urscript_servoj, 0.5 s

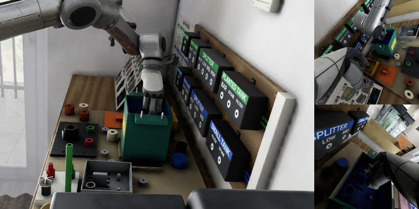R joints 118 12 -120 69 122 -88 152, 688 -8 167, -1 6 -100, -1 -100 -6, 7, tips 16 38 134, 25 60 136, 7 61 135, -11 46 60. L joints 60 72 -24 123 90 -89 28, 571 273 315, -8 4 -100, -82 56 9, 50, tips 13 -18 134, 26 -84 136, 6 -84 135, -11 -43 72. Torso joints 656. Base. Camera 516 -941 623, 18 90 -40, 98 -13 14
servoj([2.0575, 0.2130, -2.0953, 1.2036, 2.1209, -1.5436, 2.6547]) # right
rq_move(238) # right
set_thumb([0.016, 0.038, 0.134]) # right
set_index([0.025, 0.060, 0.136]) # right
set_middle([0.007, 0.061, 0.135]) # right
set_ring([-0.011, 0.046, 0.060]) # right
servoj([1.0402, 1.2584, -0.4227, 2.1485, 1.5768, -1.5531, 0.4891]) # left
rq_move(132) # left
set_thumb([0.013, -0.018, 0.134]) # left
set_index([0.026, -0.084, 0.136]) # left
set_middle([0.006, -0.084, 0.135]) # left
set_ring([-0.011, -0.043, 0.072]) # left
set_torso([0.656])
set_base([0.000, 0.000, 0.0000])

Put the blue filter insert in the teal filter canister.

servoj([1.9585, 0.1889, -2.1109, 1.2244, 2.0556, -1.4410, 2.7234]) # right
rq_move(255) # right
set_thumb([0.017, 0.057, 0.127]) # right
set_index([0.023, 0.049, 0.131]) # right
set_middle([0.006, 0.053, 0.131]) # right
rq_move(131) # left
set_base([0.000, 0.000, 0.0001])
